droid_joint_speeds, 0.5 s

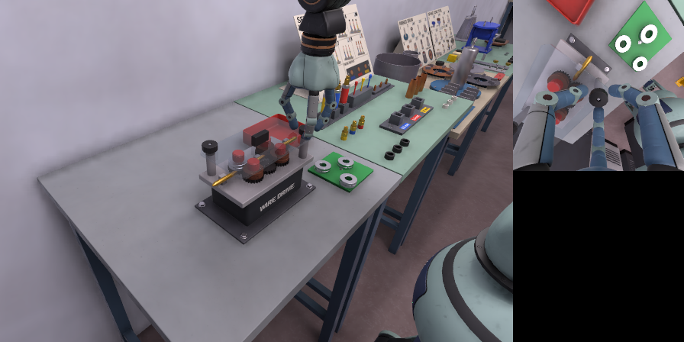R joints 2 8 121 0 45 168, 382 -11 162, 1 0 -100, -99 -17 -1, 36, tips 0 -26 147, 22 13 147, -22 13 146. Torso joints 292. Base. Camera 68 484 467, 54 -60 -59, -73 -68 3

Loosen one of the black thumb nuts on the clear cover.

[0.00, 0.00, 0.00, 0.00, 0.00, -0.02, 0.82, 0.000, 0.010, 0.000, -0.010, -0.006, -0.002, 0.006, -0.004, 0.000, 0.000, 0.000, 0.000, 0.000]
